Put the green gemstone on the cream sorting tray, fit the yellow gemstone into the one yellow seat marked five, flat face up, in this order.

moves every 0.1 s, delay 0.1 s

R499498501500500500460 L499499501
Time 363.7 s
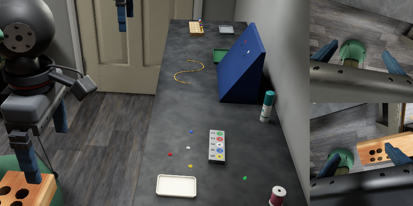C534 R457593356500600500488500401110e333523328 L481588492500600500488500401110e479585607

R507501504500500499460
R520505509500500497460
R534509515499500496460
R544512519499500495460 L500499502
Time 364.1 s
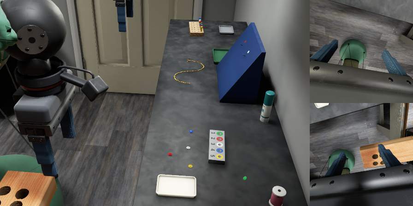C534 R465595358503600500487500401062e341518330 L481588492500600500488500401110e479585607

R548513520499500494462
R549514520500500493500
R550515520500500493500
R549515520499500493500 L498498500
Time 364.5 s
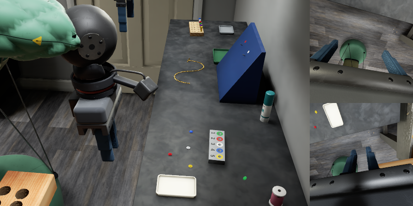C534 R485602366510599499487500401024e360511337 L481588492500600500487500401110e479585607

R550515521499500493500 L498498500
R550515521500500493500
R550517520500500493500
R550517520499500492500
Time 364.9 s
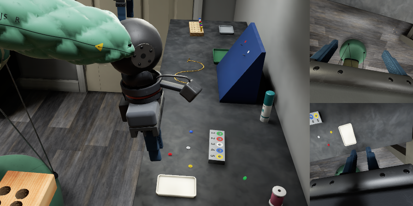C534 R506610373519598498487500401024e381509345 L481588492500600500488500401110e479585606

R549517520499500492500
R548517520499500493500
R549519520499500493500
R548520520500500493500
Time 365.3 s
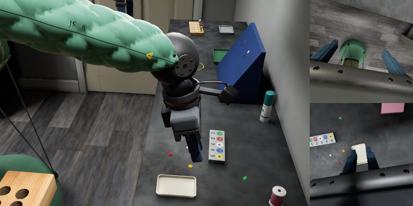C534 R527618380527596496487500401024e399511354 L481588492500600500488500401110e479585606

R548521519500500493500
R546521518499500493500
R545524518499500493500
R542527517499500493500
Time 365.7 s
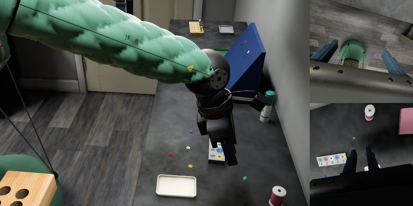C534 R547628388535593495487500401024e417517363 L481588492500600500487500401110e479585606

R533527513499500494500
R522525510499500495500
R511518505500500496500
hold
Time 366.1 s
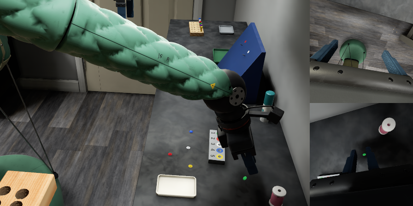C534 R557640391541591495487500401024e426524369 L481588492500600500487500401110e479585606

R500498501
hold
hold
hold
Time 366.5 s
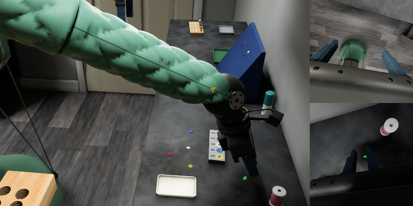C534 R558639391542591495487500401024e427524369 L481588492500600500488500401110e479585606

L499499501
R498497501
R497496501
hold
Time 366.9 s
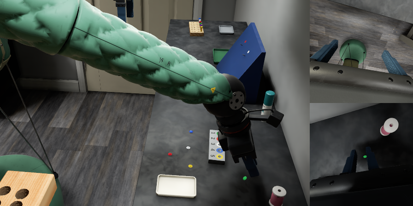C534 R557639391542591495487500401024e426524369 L481588492500600500487500401110e479585606

hold
hold
R499507499499500500500
R498515497
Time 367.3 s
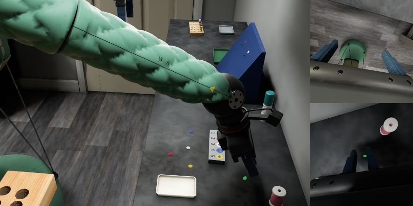C534 R557640391542591495487500401024e427524369 L481588492500600500487500401110e479585606

R497517498
R497512499
R498508500
R499506500
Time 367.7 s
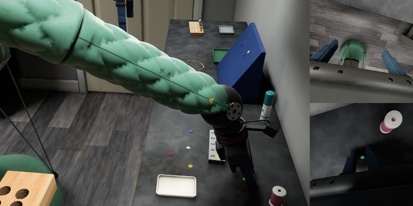C534 R557646390542591495487500401023e428527369 L481588492500600500487500401110e479585606

hold
hold
hold
hold
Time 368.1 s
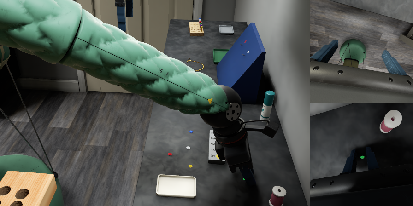C534 R557646390542591495487500401023e428527369 L481588492500600500487500401110e479585606

R497502501
R494498502
hold
R494498502500500500497
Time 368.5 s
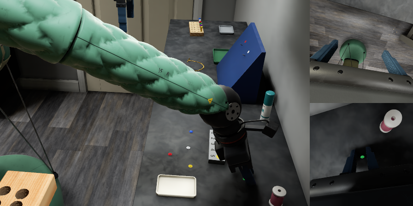C534 R556646390542590494487500401024e427526369 L481589492500600500488500401110e479585606

hold
hold
R499498501499500501497
hold
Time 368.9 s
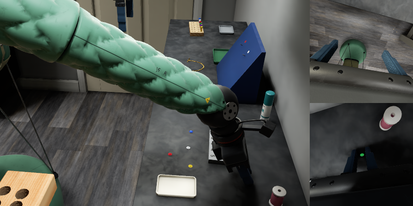C534 R555646390542591494487500401018e427526369 L481588492500600500487500401110e479585606

R499498502500500500497
hold
R499498501500500500497
hold
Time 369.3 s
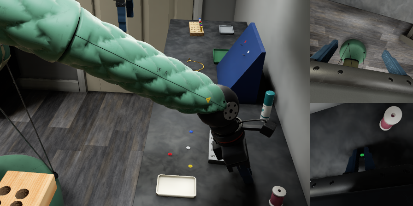C534 R555646391542591494487500401011e427526369 L481588492500600500488500401110e479585606

R499498501500500500497
hold
hold
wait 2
R490489499e500499501
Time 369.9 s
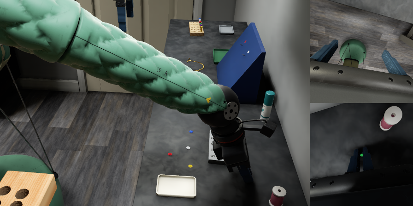C534 R555646391542591495487500401009e427526369 L481588492500600500488500401110e479585606

R478481497
R464479496
R454486494e473494476
R449492492e469502469
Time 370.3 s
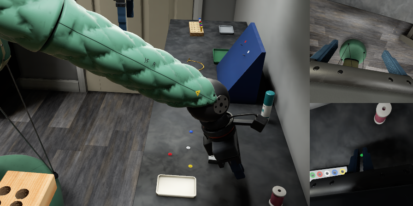C534 R545640389542591494487500401009e416518363 L481588492500600500487500401110e479585606

R449497491e469503471
R451501492e473500478
R456504495
R465507496
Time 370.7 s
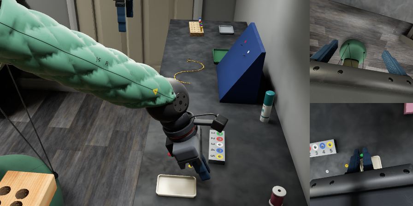C534 R522640386542590495487500401009e402515352 L481588492500600500488500401110e479585606

R475508497
R484508498
R490508499
R495505500
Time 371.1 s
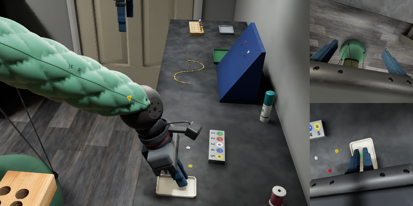C534 R515643385542591495487500401009e398516350 L481588492500600500487500401110e479585606

R498501501500500500508
L499498502
hold
hold
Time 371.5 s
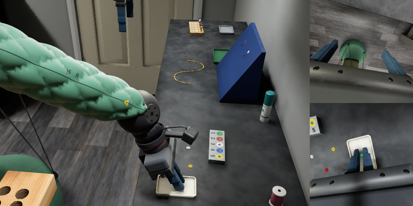C534 R515644385542591495487500401017e398517349 L481588492500600500487500401110e479585606

R499498501
hold
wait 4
R499498502
hold
